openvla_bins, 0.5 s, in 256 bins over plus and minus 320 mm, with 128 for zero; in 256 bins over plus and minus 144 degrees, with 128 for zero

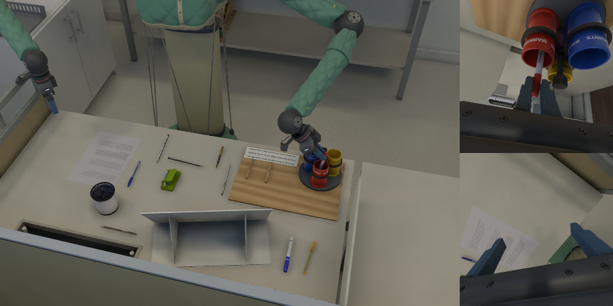R -732 -207 2018, 3 69 72, -48 -62 61, 110. L 347 8 1843, 65 56 51, 9 -72 68, 14. Base. Camera 1519, -3 -69 -72

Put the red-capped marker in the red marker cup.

128 128 128 128 128 128 255 127 133 134 128 128 128 57 128 128 128
